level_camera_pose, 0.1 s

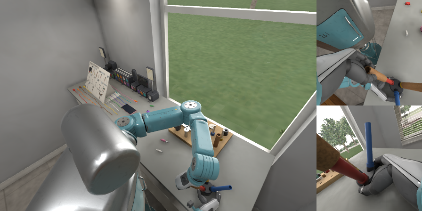R 201 846 306, 6 37 93, 100 0 -6, 60, tips 15 9 124, 24 85 126, 7 84 125. L 96 655 261, 41 89 21, 89 -44 14, 19, tips 15 -30 124, 24 -62 126, 6 -65 125. Base. Camera 863, -4 65 76, 100 6 0
R550711326506537593600500494060t500500500i500500500m500500500 L524664315541589521589456514019t500500500i500500500m500500500 B500500500

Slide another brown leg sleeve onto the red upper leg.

R550711326506536593600500494045t501519499i499492500m500491499 L527671317541589521589456513004t503485496i498507498m500508497
